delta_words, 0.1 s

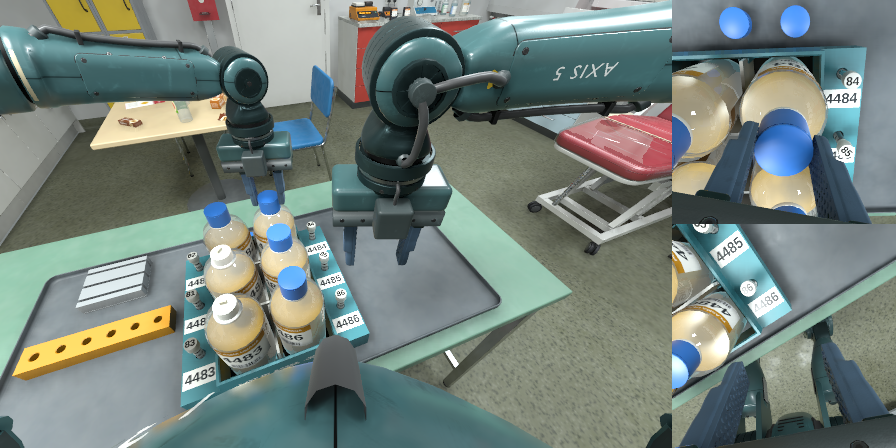R 52 265 211, 0 100 0, 100 0 1, 56. L -129 316 388, 0 100 0, 100 0 9, 39. Base. Head 0 45. Camera 530, 0 71 71, 100 0 0

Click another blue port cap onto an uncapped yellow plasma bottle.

R right 0 L down 11 close 9 B500500500
